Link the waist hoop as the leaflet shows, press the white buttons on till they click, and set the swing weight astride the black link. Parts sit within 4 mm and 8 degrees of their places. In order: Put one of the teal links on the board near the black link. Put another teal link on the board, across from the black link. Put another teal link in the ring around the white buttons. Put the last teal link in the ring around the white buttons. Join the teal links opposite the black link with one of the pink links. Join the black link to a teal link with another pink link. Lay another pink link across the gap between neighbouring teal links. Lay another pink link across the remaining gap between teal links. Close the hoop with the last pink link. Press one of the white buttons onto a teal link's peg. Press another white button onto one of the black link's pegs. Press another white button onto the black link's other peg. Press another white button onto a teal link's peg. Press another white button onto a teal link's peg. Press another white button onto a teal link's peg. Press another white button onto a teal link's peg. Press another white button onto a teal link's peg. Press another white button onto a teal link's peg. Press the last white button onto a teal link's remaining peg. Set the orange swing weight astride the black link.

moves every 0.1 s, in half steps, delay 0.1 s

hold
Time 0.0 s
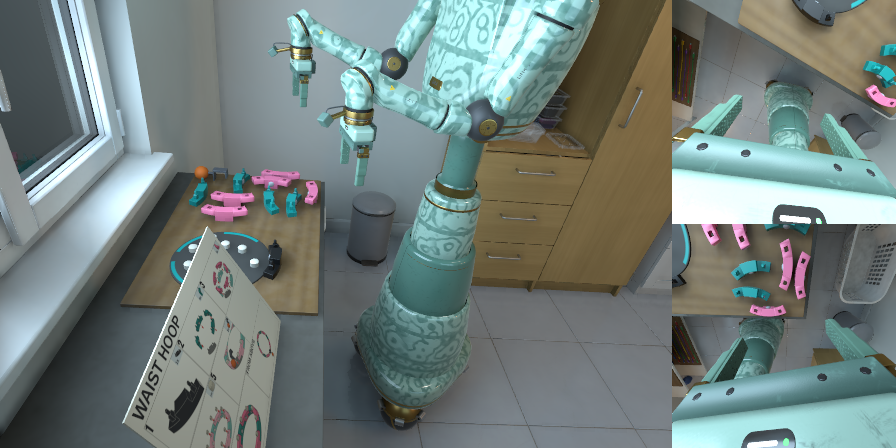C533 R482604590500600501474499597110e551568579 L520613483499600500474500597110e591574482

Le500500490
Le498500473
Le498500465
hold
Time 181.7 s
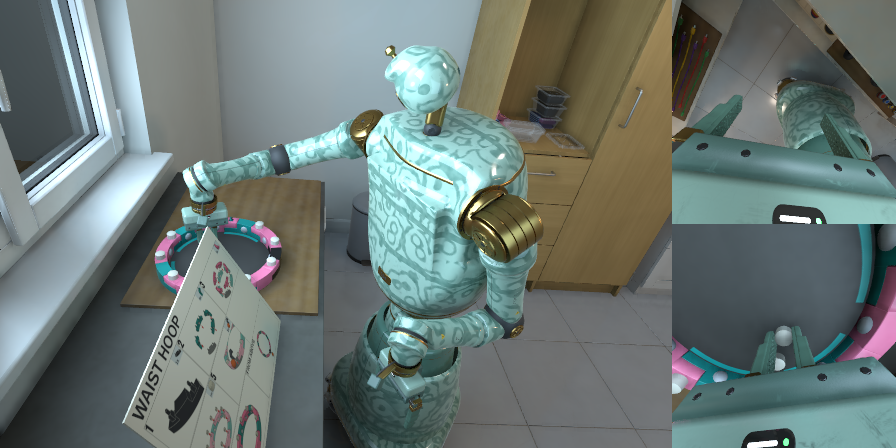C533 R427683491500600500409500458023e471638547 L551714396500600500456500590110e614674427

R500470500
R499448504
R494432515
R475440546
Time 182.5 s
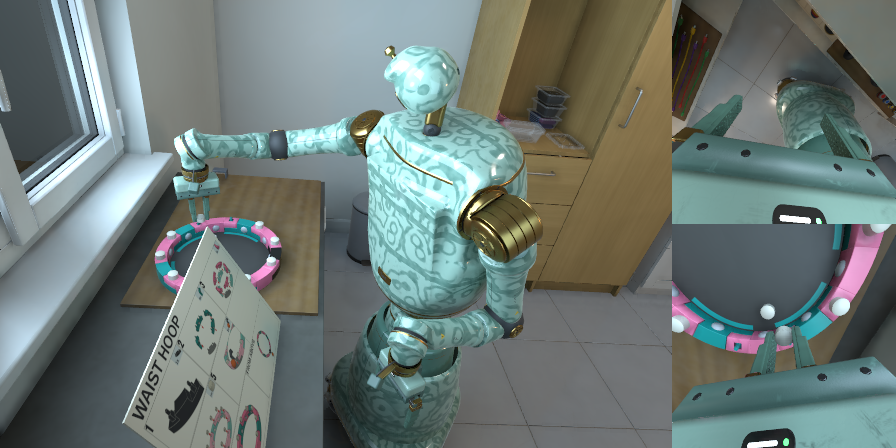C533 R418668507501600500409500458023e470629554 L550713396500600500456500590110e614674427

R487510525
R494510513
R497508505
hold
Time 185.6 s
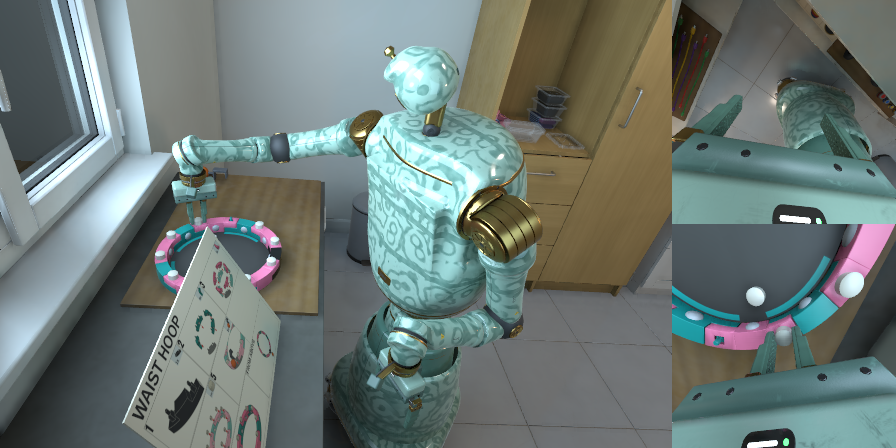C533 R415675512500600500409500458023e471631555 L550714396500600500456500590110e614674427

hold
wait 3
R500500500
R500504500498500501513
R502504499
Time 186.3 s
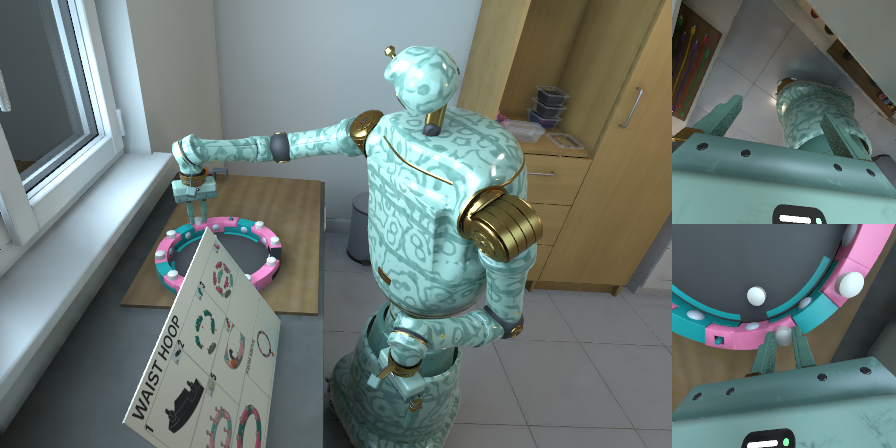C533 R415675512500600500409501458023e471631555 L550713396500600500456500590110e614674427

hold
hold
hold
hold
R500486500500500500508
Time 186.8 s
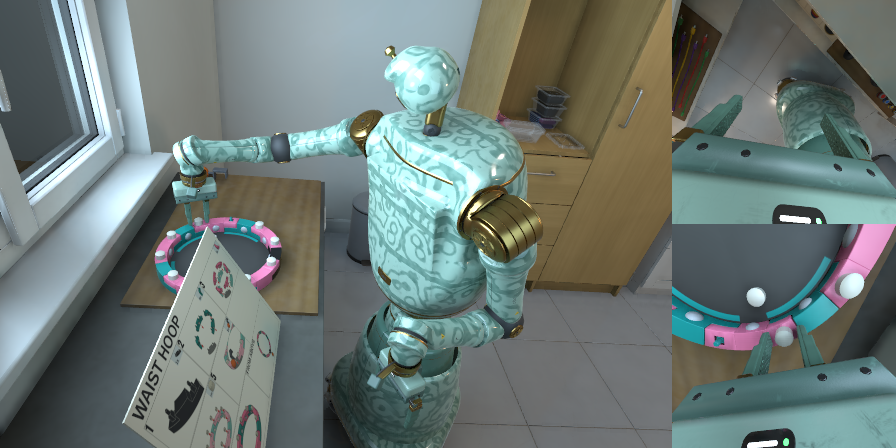C533 R415676512500600500409500458036e472632556 L550713396500600500456500590110e614674427

R505472496
R524466484
R544470469
R549490463
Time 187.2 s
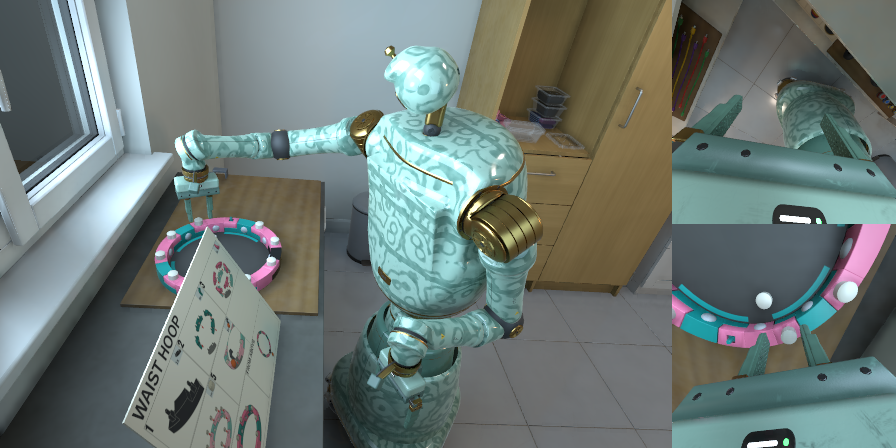C533 R419670509500600500409500458044e471629557 L550713396500600500456500590110e614674427

R547512463
R530522477
R513520489e506518494
R505514496
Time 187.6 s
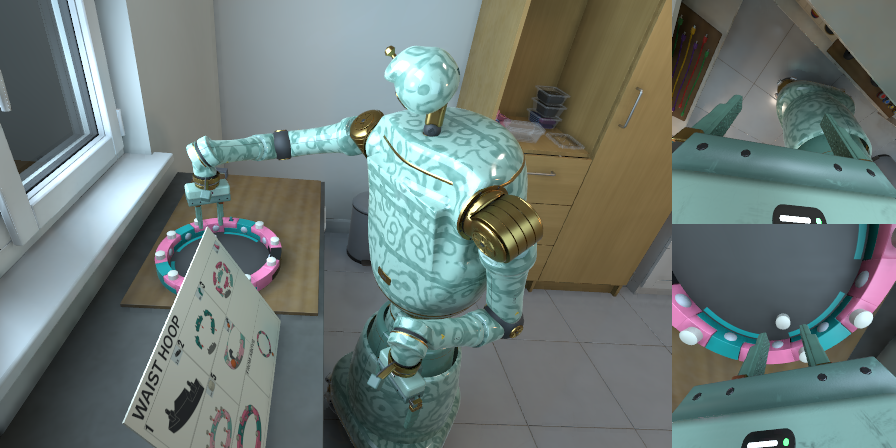C533 R427672503500600500409500458044e472630558 L550714396500600500456500590110e614674427

R502508499
R500504500
hold
hold
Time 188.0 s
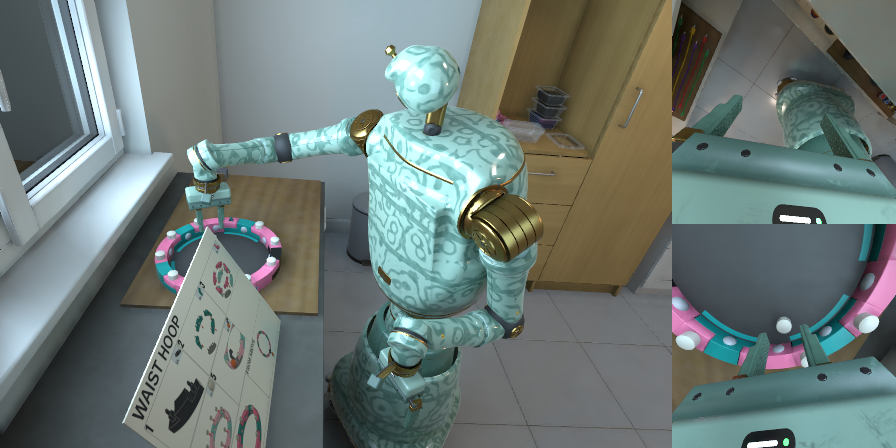C533 R427674503500600500409500458044e473632557 L550714396500600500456500590110e614673427

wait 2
R501506502
R501516502
R502526499
R502534499
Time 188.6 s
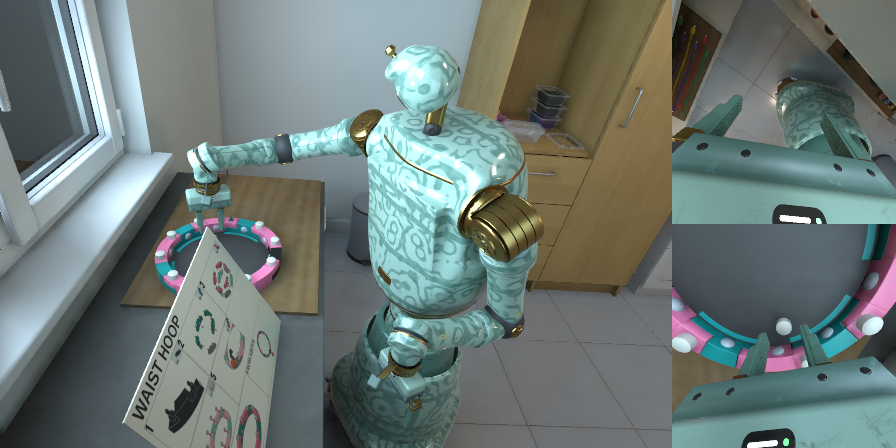C533 R427677503500600500409500458044e473633557 L551713396500600500456500590110e615673427

R500530500
R500522500
R502512499
R502508499
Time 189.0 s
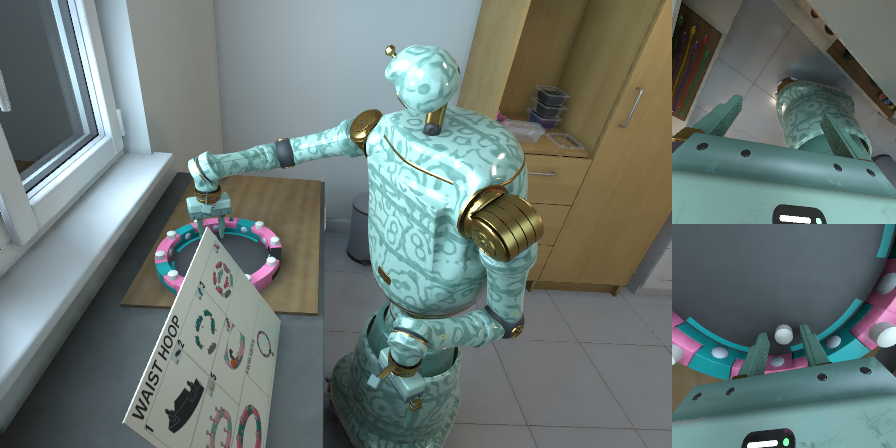C533 R427683503500600500409500458044e474636556 L550713396500600500456500590110e615674427

hold
hold
R500498500500500500460
R500498500500500500460
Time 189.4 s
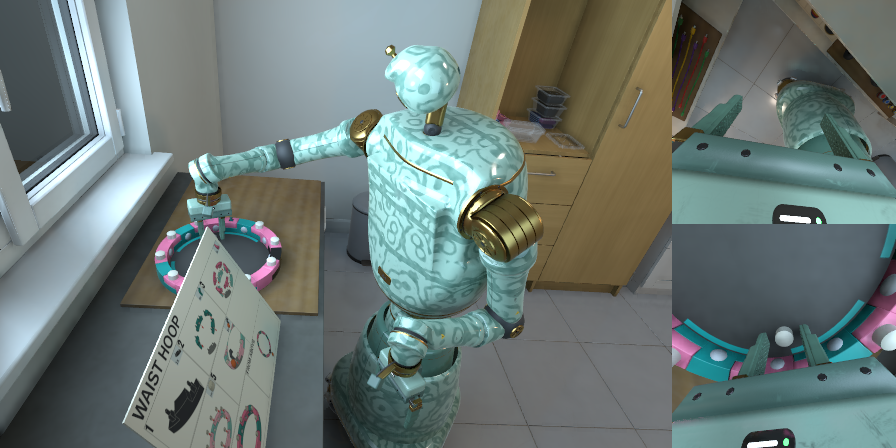C533 R427683503500600500409500458044e475636556 L550713396500600500456500590110e614673427

R500498500500500500462
hold
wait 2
R501488502
R501474502
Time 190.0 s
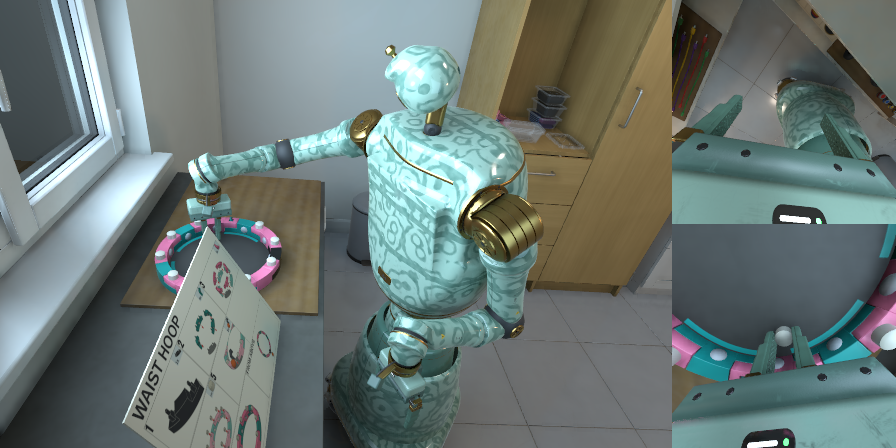C533 R427683503500600500409500458023e475636556 L550713396500600500456500590110e614673427

R503452501
R506436506
R522440535
R540456563
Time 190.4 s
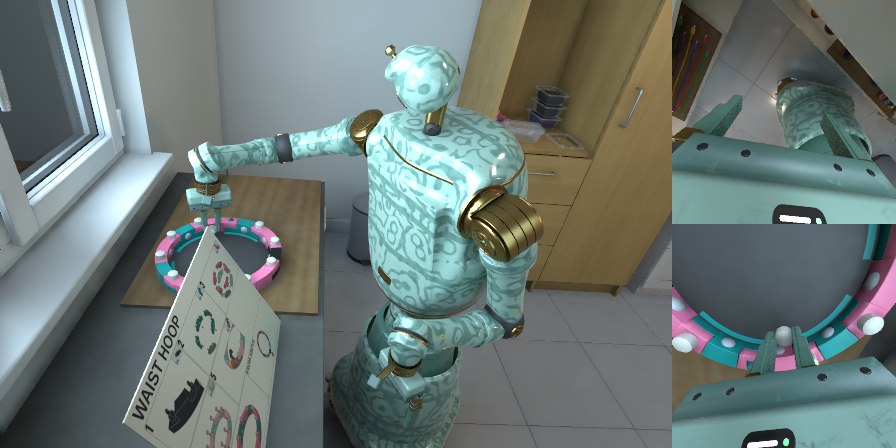C533 R427674503500600500409500458023e473631558 L550714396500600500456500590110e614673427

R546480569500502500500
R538498557
R525506538
R514510523
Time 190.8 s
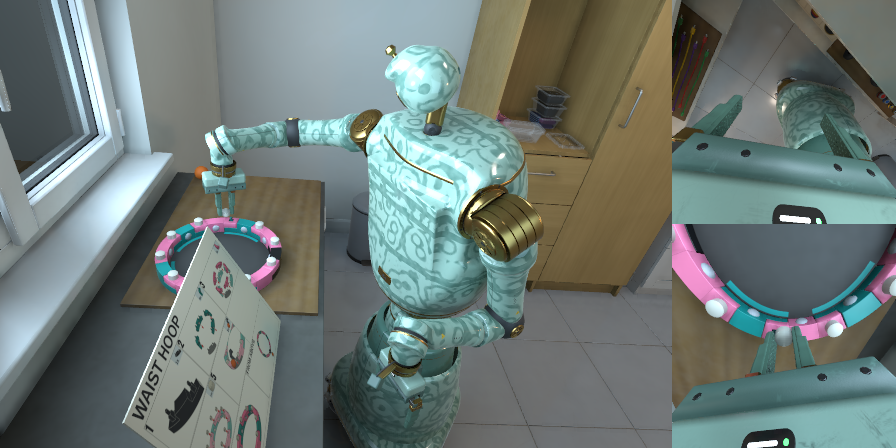C533 R436668516499600500409499459023e480623572 L551713396500600500456500590110e615673427

R506510511
R504506505
R503504501
hold
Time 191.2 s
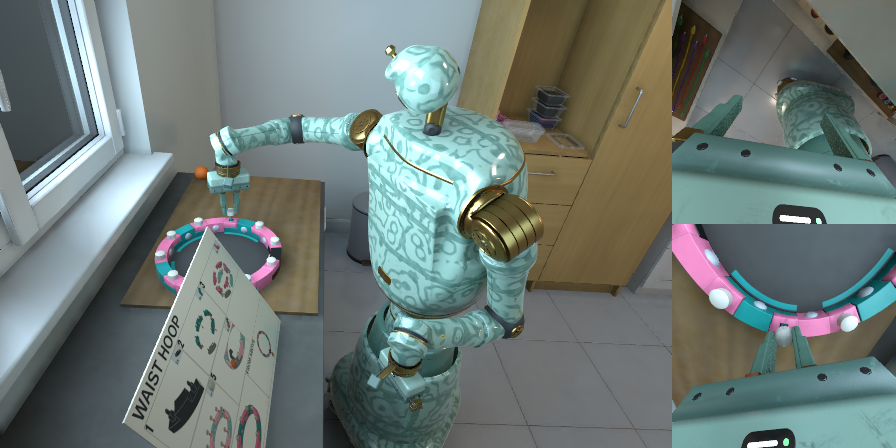C533 R438670519500600500409500459023e483622575 L550714396500600500456500590110e614674427

hold
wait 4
R500502500
R500506500
R500508500
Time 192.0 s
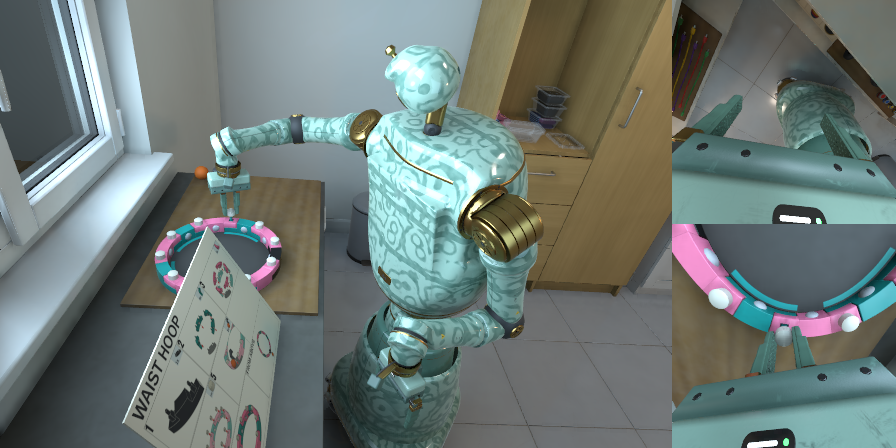C533 R438671519500600500409500459023e483623575 L551713396500600500456500590110e614673427

R500508500
R500512500
R501514502
hold
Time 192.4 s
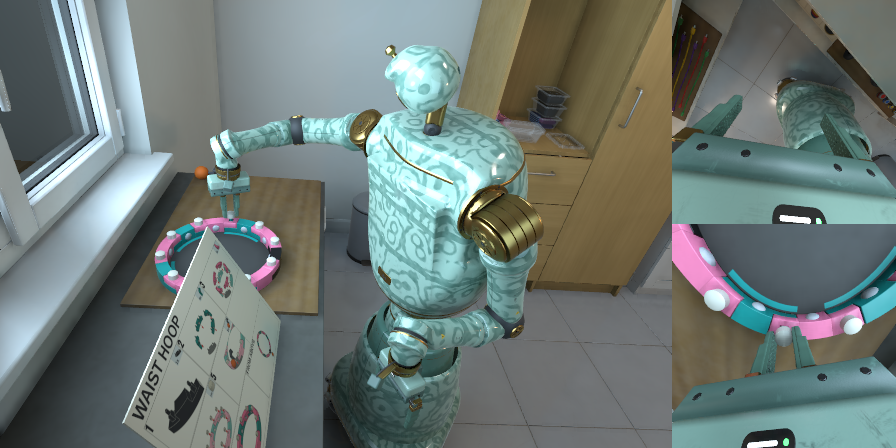C533 R437673519500600500409500459023e483624575 L551713396500600500456500590110e614673427

hold
hold
R502508499e501512496
R500516500
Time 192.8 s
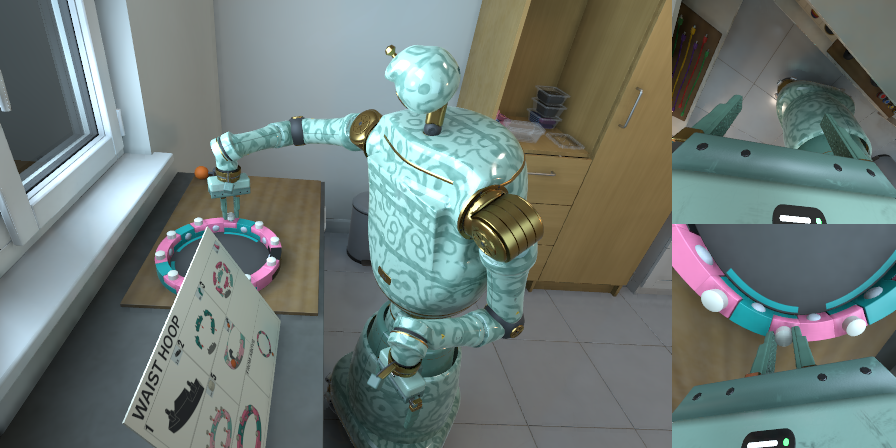C533 R437674519500600500409500459023e483624575 L551713396500600500456500590110e614673427

R500514500
R500512500
hold
hold
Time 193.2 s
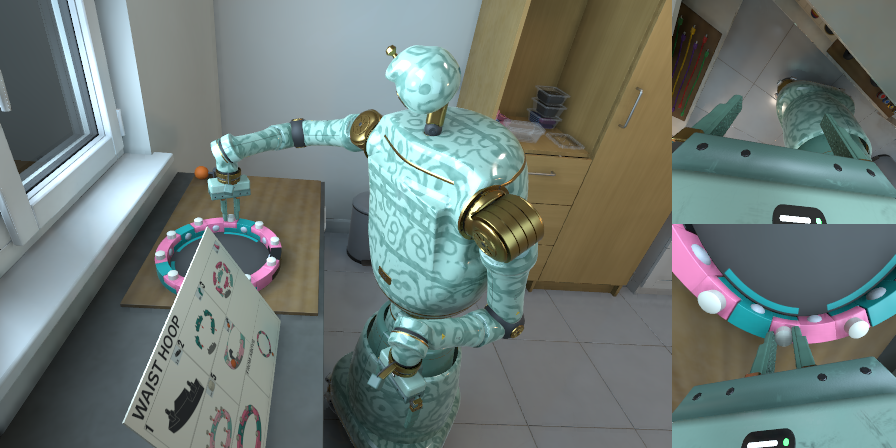C533 R437676519500600500409500459023e484626575 L551713396499600500456500590110e614674427

hold
R500502500
R500494500
R500490500
R502490499
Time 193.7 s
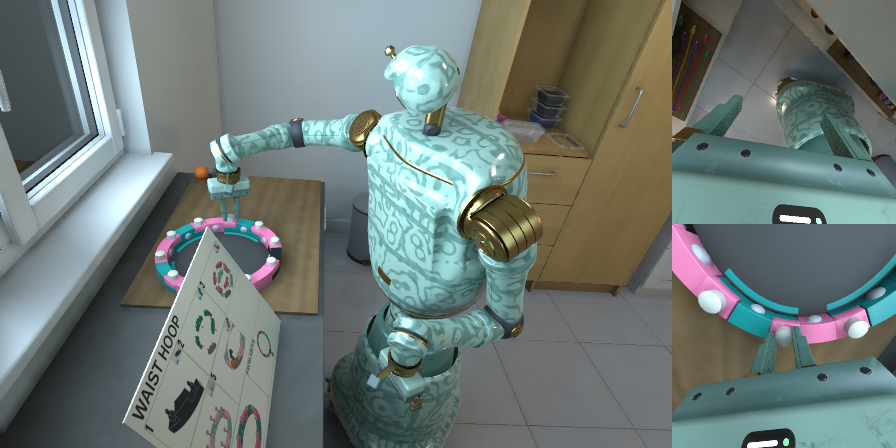C533 R437675519500600500409500459023e483625575 L550714396500600500456500590110e614674427

hold
hold
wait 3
R499500498
R499504498500500500513
